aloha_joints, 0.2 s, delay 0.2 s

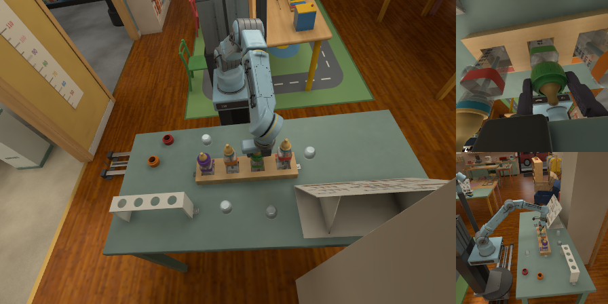R joints -20 46 -16 69 -15 92 -28, 639 122 126, -17 -1 -99, 7 -100 0, 48. Torso joints 497. Base. Camera 1086 75 806, -56 -10 -82, 2 99 -13
[-0.348, 0.795, -0.284, 1.204, -0.262, 1.603, -0.484, 0.67, 0.497, 0.000, 0.000, 0.000]

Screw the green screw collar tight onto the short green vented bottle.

[-0.390, 0.836, -0.495, 1.195, 0.035, 1.590, 0.211, 0.59, 0.497, 0.000, 0.000, 0.000]
